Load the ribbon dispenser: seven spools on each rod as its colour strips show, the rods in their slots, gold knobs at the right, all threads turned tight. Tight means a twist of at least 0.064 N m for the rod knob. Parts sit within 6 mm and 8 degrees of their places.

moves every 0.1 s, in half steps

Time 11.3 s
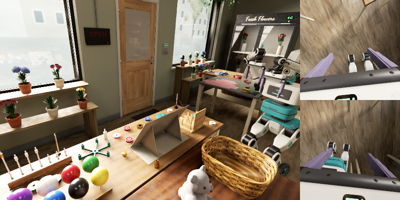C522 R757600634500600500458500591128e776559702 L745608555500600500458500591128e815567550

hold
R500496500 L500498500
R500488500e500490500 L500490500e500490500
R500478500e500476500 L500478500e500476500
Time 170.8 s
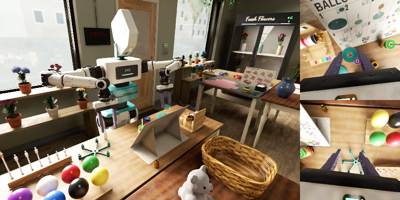C522 R446631449509599488419500441068e366563467 L535633532512598481416500446055e566560611

L411502437500514500500e484490397
L411504437500514500500e479494401
L411508437499514501500e470496404
R500500500 L411512437499514501500
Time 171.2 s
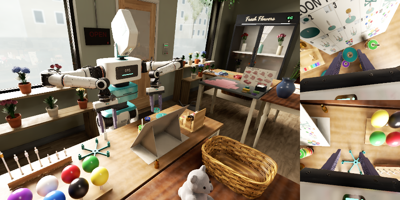C522 R446631449509599487419500441068e366563467 L515634518510598481411500455055e561558588

L411512437499514501500
L413512438499514501500
L417514442499514501500
L433510451497512500500
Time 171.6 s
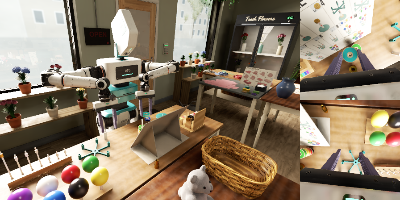C522 R446631449509599487419500441068e366563467 L497637505507598480406500465055e550560569

L453506466497508500500e467502459
L475502483e482494481
Le496498496
L501500499
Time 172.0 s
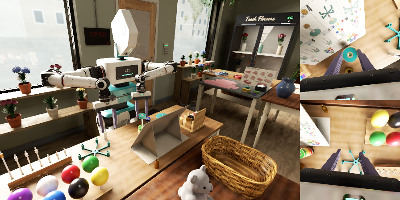C522 R446631449509599487419500441068e366563467 L492637502507598479406499467055e545560563

hold
L500502500
L500512500
L501524499
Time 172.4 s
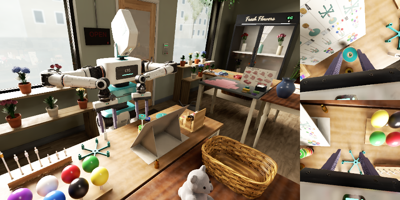C522 R446631449509599487419500441068e366563467 L492639502507598479406499467055e545561563

L501532499
L501538501
L500552500
L500564500
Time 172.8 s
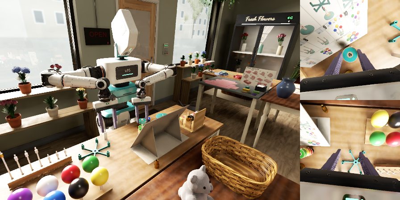C522 R446631449509599487419500441068e366563467 L492650502507598479406499467055e545566562

L500556500
L500540500500502500513
L500520500
L500506500e499496499
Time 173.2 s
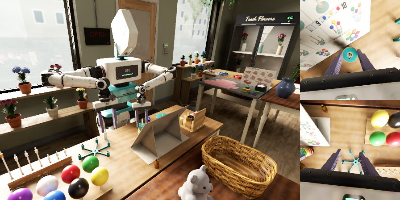C522 R446631449509599488419500441068e366563467 L492657502507598479405500468055e545572561

hold
L500500500
hold
hold
hold
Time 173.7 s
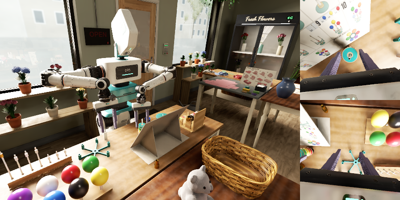C522 R446631449509599488419500441068e366562467 L492657502507598479405499468068e544571561

L496480513501498501500
L490462529506498502500
L485464559513496506500
L484480587519492509504
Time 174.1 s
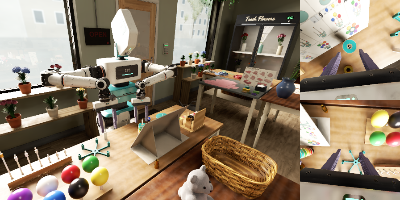C522 R446631449509599488419500441068e366562467 L490650511504599486406498465068e546568563

L496500598522492509500
L510520600523492510500e533510541
L518532600523492510500e535512548
L520536598522492509500
